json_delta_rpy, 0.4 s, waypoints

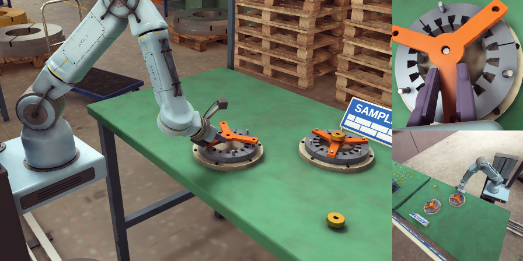R 414 -380 63, 79 -9 -60, -11 -99 0, 21. Base. Camera -343 -1116 636, 59 66 -46, 74 -68 -2

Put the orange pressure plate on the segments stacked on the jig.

{"arm": {"position": {"x": 0.1, "y": 0.2, "z": -13.5}, "rotation": {"roll": 0.2, "pitch": 0.1, "yaw": -0.2}, "grip": 0.13}, "base": {"forward": 0.1, "left": 0.0, "turn_left": 0.0}}
